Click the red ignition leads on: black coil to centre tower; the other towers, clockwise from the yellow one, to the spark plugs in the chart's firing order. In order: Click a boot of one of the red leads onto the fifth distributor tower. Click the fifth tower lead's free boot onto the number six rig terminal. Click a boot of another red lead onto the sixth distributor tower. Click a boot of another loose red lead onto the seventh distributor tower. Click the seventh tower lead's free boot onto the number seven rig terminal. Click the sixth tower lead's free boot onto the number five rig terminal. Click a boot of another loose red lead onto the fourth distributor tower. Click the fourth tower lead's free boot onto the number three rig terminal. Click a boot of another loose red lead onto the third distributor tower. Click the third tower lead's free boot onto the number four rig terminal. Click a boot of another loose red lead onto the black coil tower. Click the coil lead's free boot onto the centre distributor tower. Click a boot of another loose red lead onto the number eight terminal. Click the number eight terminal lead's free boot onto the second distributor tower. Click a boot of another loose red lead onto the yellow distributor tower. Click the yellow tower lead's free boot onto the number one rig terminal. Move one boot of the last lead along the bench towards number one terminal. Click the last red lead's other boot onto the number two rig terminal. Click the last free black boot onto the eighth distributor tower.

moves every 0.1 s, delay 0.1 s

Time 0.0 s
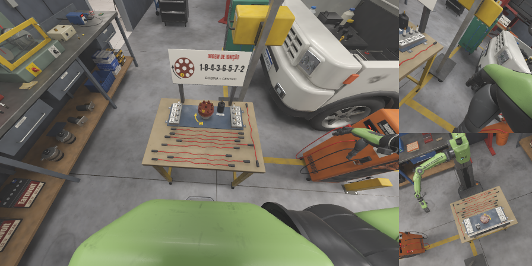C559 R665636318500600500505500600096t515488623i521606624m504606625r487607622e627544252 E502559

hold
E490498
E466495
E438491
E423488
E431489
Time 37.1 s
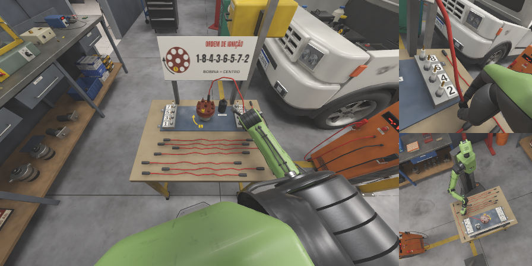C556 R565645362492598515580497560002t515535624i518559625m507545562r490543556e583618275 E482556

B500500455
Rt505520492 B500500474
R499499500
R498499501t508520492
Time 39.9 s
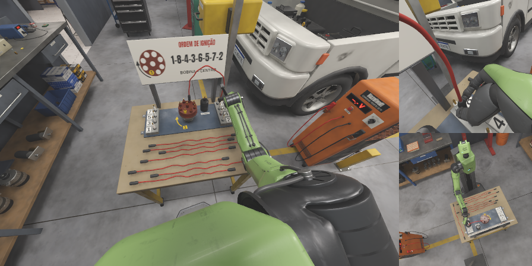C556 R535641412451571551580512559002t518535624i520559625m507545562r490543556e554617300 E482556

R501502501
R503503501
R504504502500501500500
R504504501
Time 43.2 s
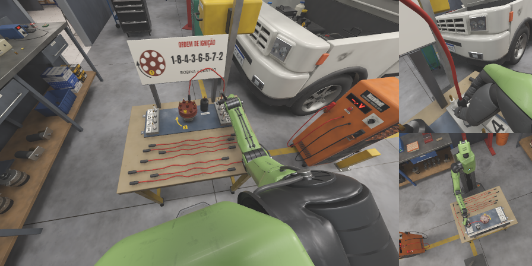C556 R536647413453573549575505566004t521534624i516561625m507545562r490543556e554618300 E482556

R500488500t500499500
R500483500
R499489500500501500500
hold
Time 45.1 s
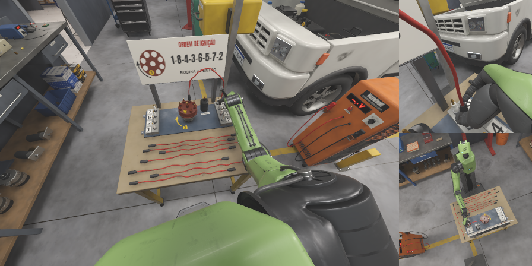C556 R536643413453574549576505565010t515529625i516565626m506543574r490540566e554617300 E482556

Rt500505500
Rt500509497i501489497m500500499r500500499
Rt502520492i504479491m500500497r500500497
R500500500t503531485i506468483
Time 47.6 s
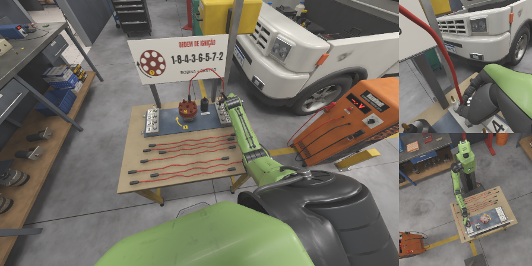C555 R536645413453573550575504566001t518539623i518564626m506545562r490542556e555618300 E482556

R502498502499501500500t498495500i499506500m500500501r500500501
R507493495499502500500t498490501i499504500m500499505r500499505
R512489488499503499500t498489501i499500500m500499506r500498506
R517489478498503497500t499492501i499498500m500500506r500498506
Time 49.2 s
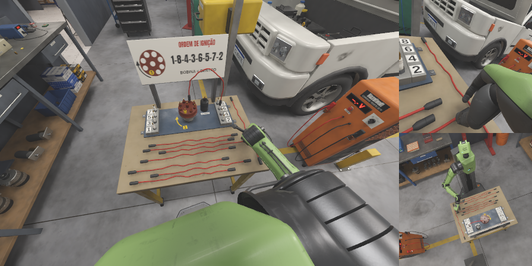C556 R564653349492598515568494573008t515530624i516562625m506544574r490540566e590616262 E482556

R508502437487489489500t500499501i499503501m500500501r500500501
R506499441488490490500i499503501
R505497447488491491500t500496501m500500501
R503496455490492493500
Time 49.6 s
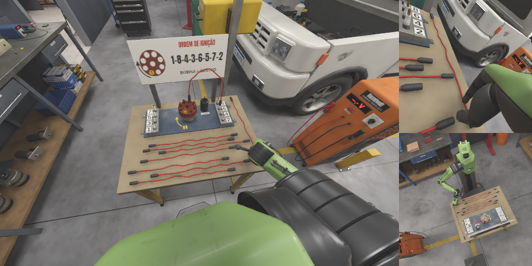C556 R569653323506600498557498582008t515530625i515563625m506544575r490540566e602606250 E482556

R502496463491493495500
R501498478494495497500
hold
hold
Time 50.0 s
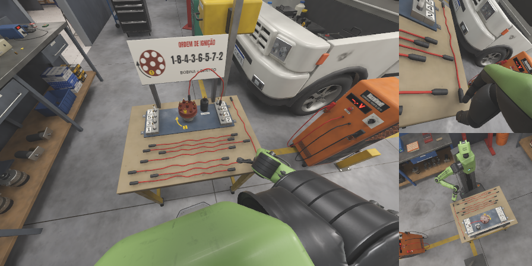C556 R570652310513598489549503587009t515530625i515563625m506544575r490541566e608598245 E482556

hold
hold
hold
B500500504
B500500516
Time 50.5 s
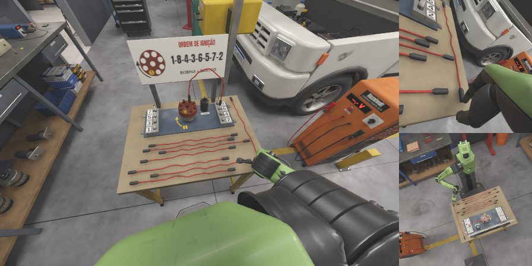C556 R570652310513598489549503587009t515530625i515563625m506544575r490541566e607599244 E482556

B500500533
R499499501500500500500 B500500549
B500500561
R498500501 B500500568
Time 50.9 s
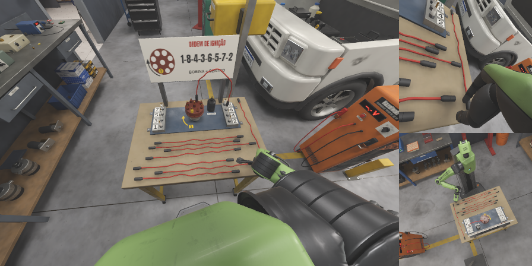C556 R570652310513598489549503587009t515530625i515563625m506544575r490541566e607599244 E482556

B500500571
B500500568
B500500561
B500500549
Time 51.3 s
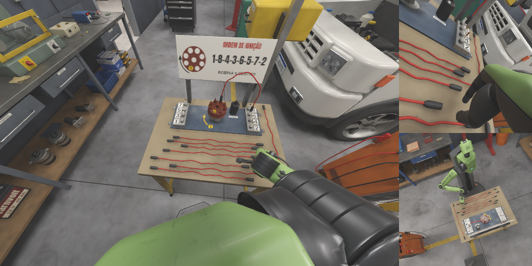C556 R569652310513598488549504587009t515530625i515563625m506544575r490541566e607599244 E482556

B500500535
R501500499 B500500517
hold
R501500499
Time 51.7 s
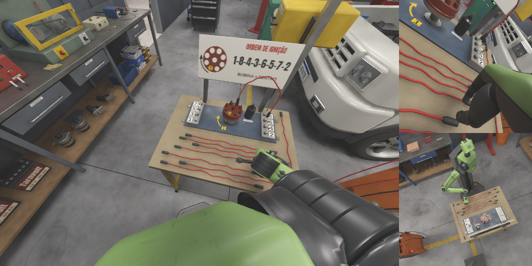C556 R570652310513598488549504587009t515530625i515563625m506544575r490541566e607599244 E482556

hold
hold
hold
R513507511499496495500
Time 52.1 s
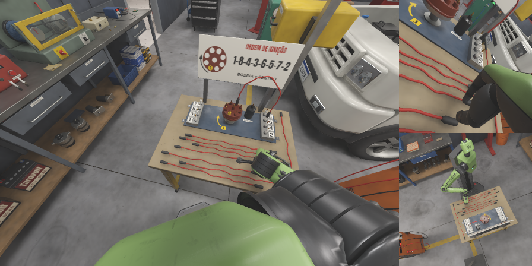C556 R570652310513598489549503587009t515530625i515563625m506544575r490541566e607599244 E482556

R527514523497492489500
R538517531496490486500
R541515532496489486500
R543510531496490486500
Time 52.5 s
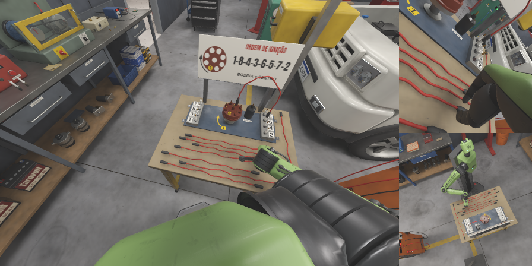C556 R580657318526596487541501591009t515530625i515563625m506544575r490541567e608597249 E482556

R542506528496491487500
R538503525497492488500
R534501521497493490500
R528499516498495492500
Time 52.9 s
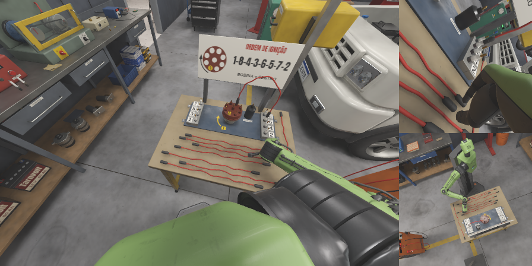C556 R597660329546588486529500596009t515530625i515563625m506544575r490541567e611594255 E482556

R522499512499497494500
R513498507499498496500
hold
hold
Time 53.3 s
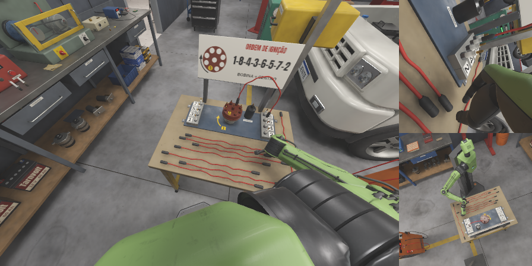C556 R607660335554583486524501597009t515530625i515563625m506544575r490541567e612591259 E482556

hold
R493507502502500504500t500499500i500501500
R487514503503500508500
R488518503503501508500
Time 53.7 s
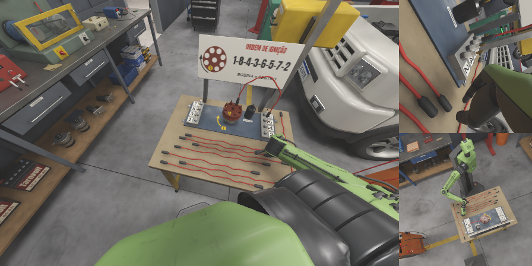C556 R606661335553584487523500597009t515530624i515564625m506544575r490541567e612592258 E482556

R493516502502501507500
R497514500501500505500
R500510499501500503500
R501506499
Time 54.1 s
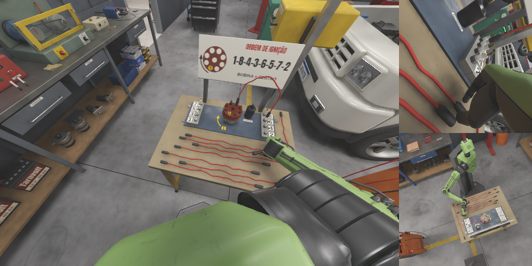C556 R603668336544589489524500597009t515530624i515564625m506544575r490541567e609597256 E482556

R500503500500500501500
Rt501498500
Rt501504500i500497500
R500500500i500496500
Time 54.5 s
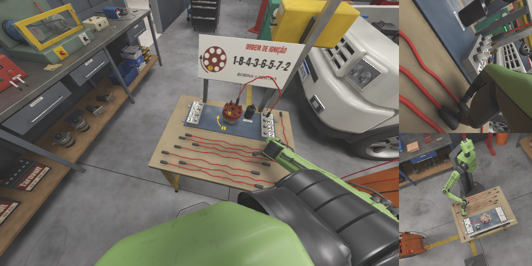C556 R603669336543590489524500597009t515529624i515564625m506544575r490541567e608598256 E482556

hold
Rt500505500i500495500
Ri501495500
Rt501503499i501496499r500500499
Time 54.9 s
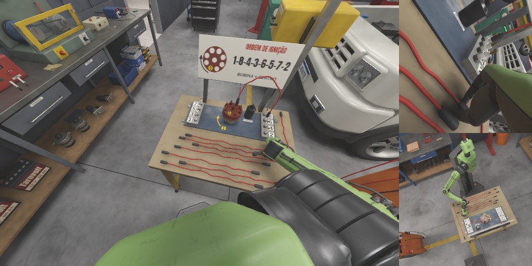C556 R603669336543590490524500597004t515533625i515561626m506544575r490541567e608597256 E482556

Rt501511496i502488495m500500497r500500497
Rt502520492i503480491
Rt502519493i503482493m500500497r500500497
Rt502511496i502490496m500500497r500500497
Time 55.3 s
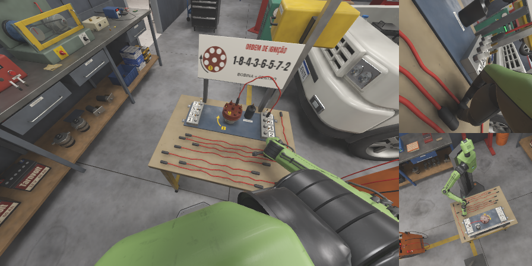C556 R603669336543590490524500597002t515534624i516559625m506544572r490541564e608597256 E482556

Rt501509497i501492497m500500497r500500497
Rm500500497r500500497
Rm500500497r500500497
R500498500500499499500m500500497
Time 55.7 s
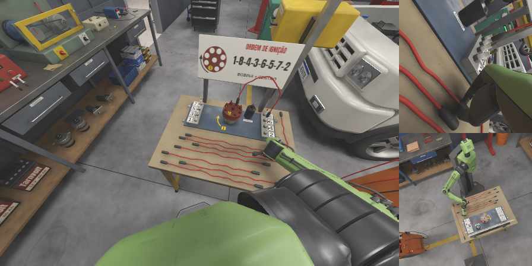C556 R603669336543590489524500597002t515534624i516560625m507544569r490541560e608597256 E482556

R500488500500497497500m500500497r500501497
R499476502500494494500
R495469509503493495500m500500497
R489468517506495499500r500501499
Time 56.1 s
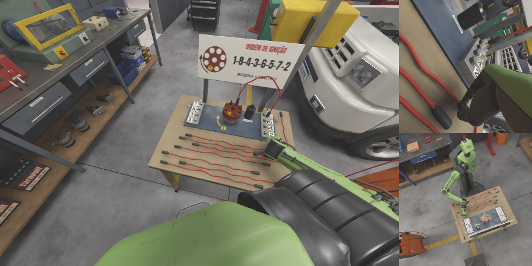C556 R603664336547588491520499598002t515534624i516560625m507544566r490541557e611593257 E482556

R486471524510498504500
R484475529512500508500m500501499r500501499
R485478528513501510500
R486481525511501510500
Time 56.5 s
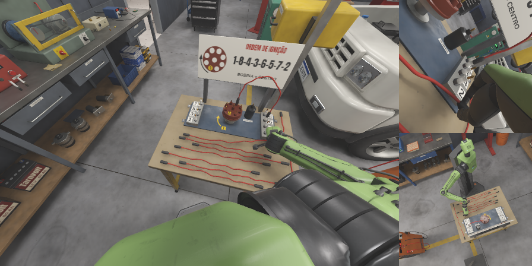C556 R598652346544590505516487598003t515534624i516560625m507544563r490543556e614586263 E482556

R492488515507500506500
R497495506
hold
hold
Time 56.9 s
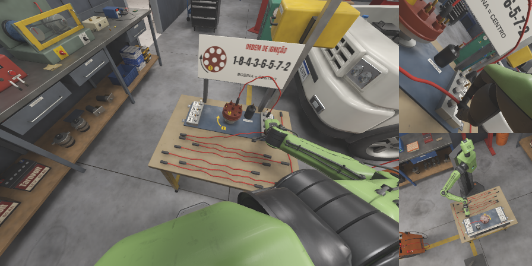C556 R594647353535592514518478596003t515534624i516560625m507545563r490543555e615585265 E482556

hold
B491500500
B476500500
B463500500
